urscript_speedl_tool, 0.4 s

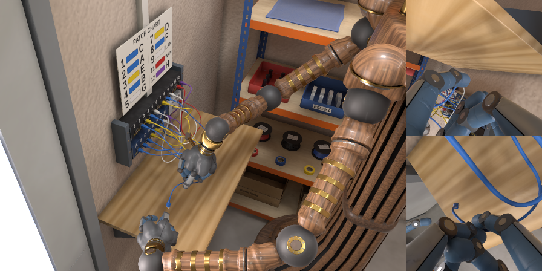R -6 1072 939, -34 94 -2, 91 32 -27, 0, tips 0 12 160, 9 -1 178, 0 -25 112, -9 0 178. L -97 1147 811, 0 50 86, -43 78 -46, 0, tips 0 -33 117, 23 0 179, -1 8 149, -22 0 179. Base. Camera 1254, 3 66 75, 100 -5 0

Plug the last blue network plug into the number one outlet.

speedl(in_tool([0.001, 0.002, 0.000, -0.01, 0.01, 0.00]), a=5) # right
rq_move(255) # right
set_thumb([0.000, 0.001, -0.003]) # right
set_index([0.000, 0.000, 0.000]) # right
set_middle([0.000, 0.000, 0.000]) # right
set_ring([0.000, 0.000, 0.000]) # right
speedl(in_tool([0.000, 0.000, 0.000, 0.00, 0.00, 0.00]), a=5) # left
rq_move(255) # left
set_thumb([0.000, 0.000, -0.006]) # left
set_index([0.000, 0.000, 0.000]) # left
set_middle([0.000, 0.000, 0.000]) # left
set_ring([0.000, 0.000, 0.000]) # left
set_base([0.000, 0.000, 0.000])
